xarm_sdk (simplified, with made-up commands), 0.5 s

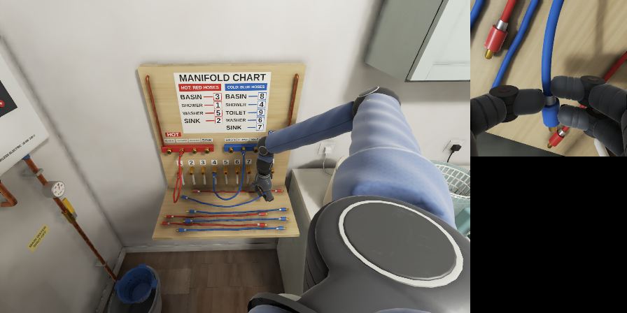R 548 -790 78, 6 -16 -98, 94 -32 11, 7, tips 0 -15 158, 15 10 160, -15 20 160. Base. Head -48 37. Camera 113 -77 966, 53 -59 -60, -74 -67 0
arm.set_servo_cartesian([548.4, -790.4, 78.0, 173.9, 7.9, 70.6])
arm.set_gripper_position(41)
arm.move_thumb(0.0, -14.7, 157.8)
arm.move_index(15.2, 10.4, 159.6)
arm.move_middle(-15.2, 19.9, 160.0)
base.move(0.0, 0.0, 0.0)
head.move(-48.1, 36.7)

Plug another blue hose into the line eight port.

arm.set_servo_cartesian([556.8, -792.5, 108.9, 176.4, 8.7, 91.5])
arm.set_gripper_position(0)
arm.move_thumb(0.0, -1.9, 149.6)
arm.move_index(15.2, -0.4, 153.5)
arm.move_middle(-15.2, 7.3, 154.1)
base.move(-0.1, 0.0, 0.0)
